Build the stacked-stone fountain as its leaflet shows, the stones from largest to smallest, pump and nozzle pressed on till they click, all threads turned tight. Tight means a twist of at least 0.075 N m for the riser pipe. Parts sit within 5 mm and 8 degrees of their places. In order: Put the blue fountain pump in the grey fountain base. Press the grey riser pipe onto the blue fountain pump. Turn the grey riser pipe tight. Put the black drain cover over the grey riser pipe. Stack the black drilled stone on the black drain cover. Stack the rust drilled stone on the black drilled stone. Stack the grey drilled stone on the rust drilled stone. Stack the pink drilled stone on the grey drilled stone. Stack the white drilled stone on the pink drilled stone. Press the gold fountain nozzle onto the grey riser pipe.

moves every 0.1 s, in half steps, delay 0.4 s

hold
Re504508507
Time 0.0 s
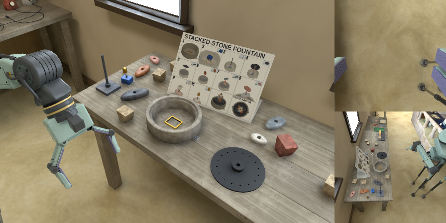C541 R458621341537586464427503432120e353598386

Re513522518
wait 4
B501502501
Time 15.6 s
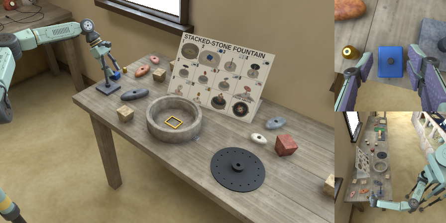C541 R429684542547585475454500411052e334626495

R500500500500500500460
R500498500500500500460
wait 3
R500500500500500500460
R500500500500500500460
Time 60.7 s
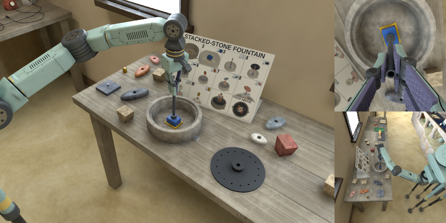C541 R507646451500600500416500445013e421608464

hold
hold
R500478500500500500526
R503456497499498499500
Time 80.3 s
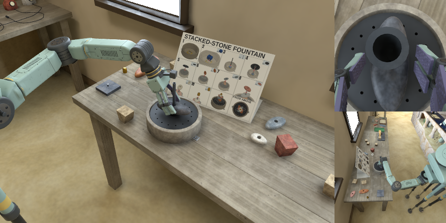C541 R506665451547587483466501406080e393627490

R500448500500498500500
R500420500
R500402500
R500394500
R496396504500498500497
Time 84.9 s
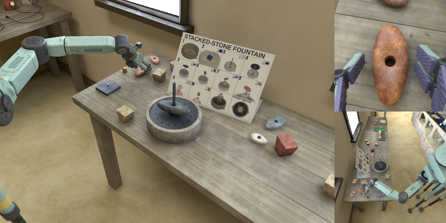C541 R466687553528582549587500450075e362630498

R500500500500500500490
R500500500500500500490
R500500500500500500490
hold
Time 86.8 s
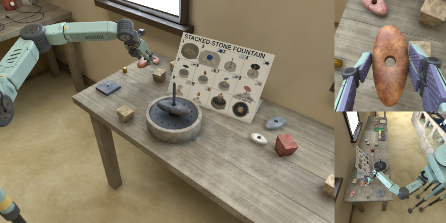C541 R475659530522583552592500460056e369614495

R536454412500488500500
R536456415500488500500
R536456415500488500500
R536456412500488500500
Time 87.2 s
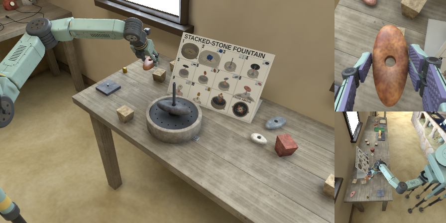C541 R483650511517583554595500469056e381607490

R536454412500486500500
R536454409500486500500
R534456413500488500500
R536454412500488500500
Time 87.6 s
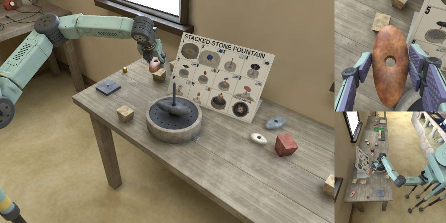C541 R489641495513583555597500477056e394601482

R534456413500488500500
R537462410501488499500
R537476410501488499500
R536492412500488500500
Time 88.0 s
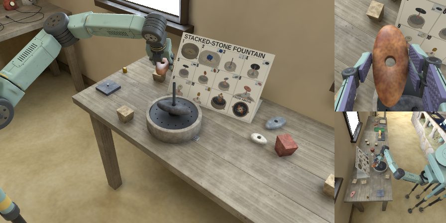C541 R497632475507583556599500488056e409596470

R526510433500490500500
R518516456501494499500
R507510479
R501502493
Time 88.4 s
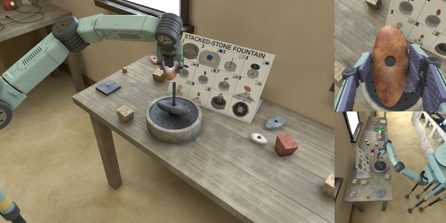C541 R505626456501583556600500497056e422595454

hold
hold
R499510501499500501500
R497520503
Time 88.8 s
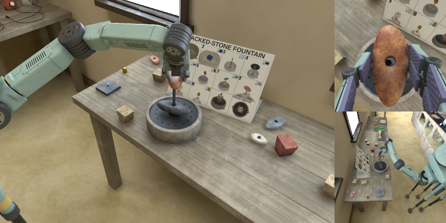C541 R508629450500582557600500500056e426596450

R499526504
R499530501
R500542500
R500556500
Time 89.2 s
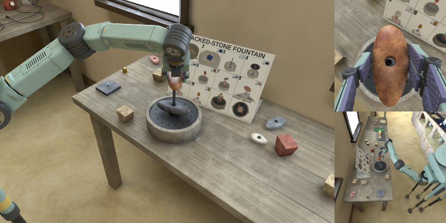C541 R508631450500583556600500500056e426597451

R499568501e503536520
R499570499e504540518
R499564499
R500550500
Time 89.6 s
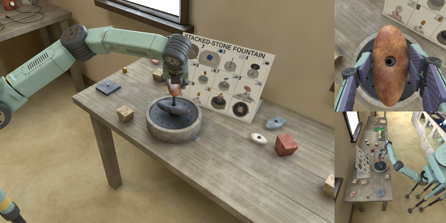C541 R507641450500583556600500500056e426601454

R500534500
R499522499
R499510499
hold
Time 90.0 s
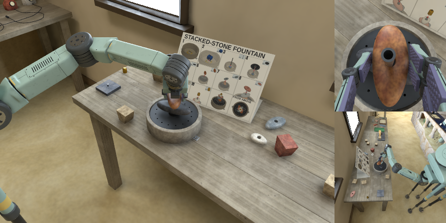C541 R507655451500583556600500500056e427609457

hold
R500502500500500500522
hold
hold
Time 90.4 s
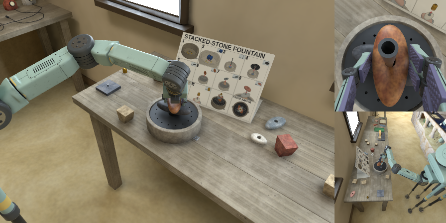C541 R507658450500583556600500500056e427610458

R500500500
hold
hold
hold
hold
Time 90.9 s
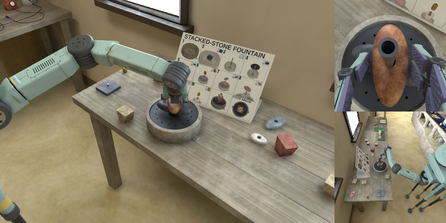C541 R507659450500583556600500500071e427610458

R500474500
R500446500
R501420499
R503404500500502500497
R513402504500508500500
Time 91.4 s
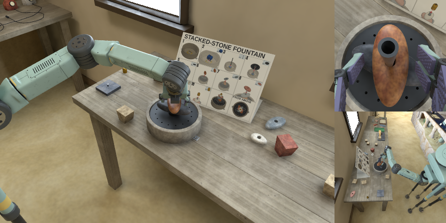C541 R507656451500583556600500500078e427609457

R526414505500516500500
R541446509497528500500
R554478514497536500500
R557496516497538500500
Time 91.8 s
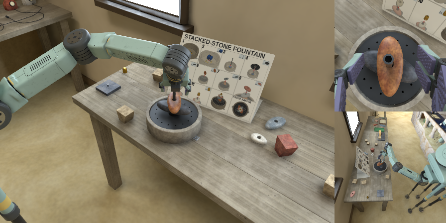C541 R508640451501583556600500498077e426600453

R558500515497538500500
R558502515499538499500
R560502513499540499500
R560502513497540500500
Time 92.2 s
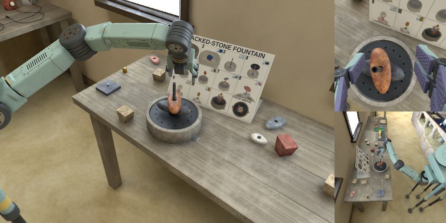C541 R517630453512584553597501477075e427599450

R558502515497540500500
R557502513499538501500
R555502512500536500500
R545502508499530499500
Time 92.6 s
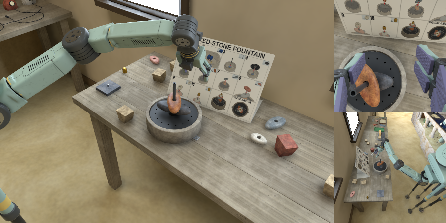C541 R532630456527586544585501447075e430601447

R531502508499522499500
R516502504
R507502501
hold
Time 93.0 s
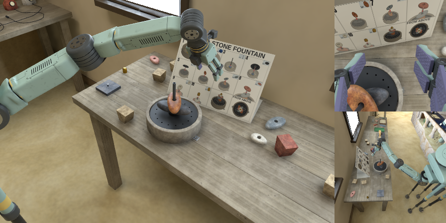C541 R542630459535587535570501429075e434604441

hold
hold
B502497500
B506491500
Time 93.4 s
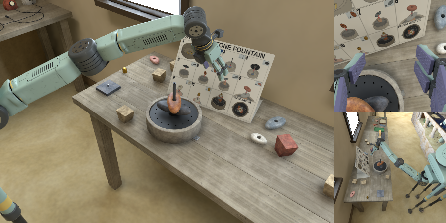C541 R545630460538587532565500424075e436605438

B510485500
B515479500
B518474500
B522470500
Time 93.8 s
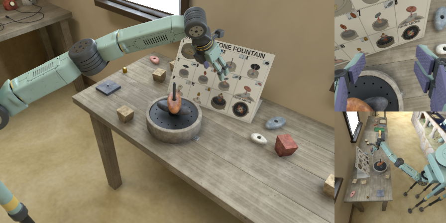C541 R546630460538587533565500424075e437605438

B524466500
B526463500
B527461500
B529459500
